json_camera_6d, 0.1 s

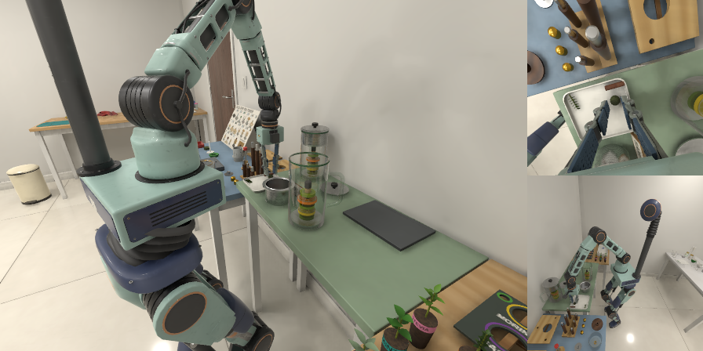R 30 -25 993, 3 91 41, 90 -20 38, 28. Base. Camera 1205, -3 -91 -40
{"arm": {"position": [0.030, -0.025, 0.993], "rotation": [-0.426, -0.356, 0.832, 0.904, -0.195, 0.380], "gripper": 0.028}, "base": [0.000, 0.000, 0.000]}

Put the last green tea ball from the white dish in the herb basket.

{"arm": {"position": [0.030, -0.012, 0.999], "rotation": [-0.427, -0.359, 0.830, 0.904, -0.199, 0.378], "gripper": 0.028}, "base": [0.000, 0.000, 0.000]}
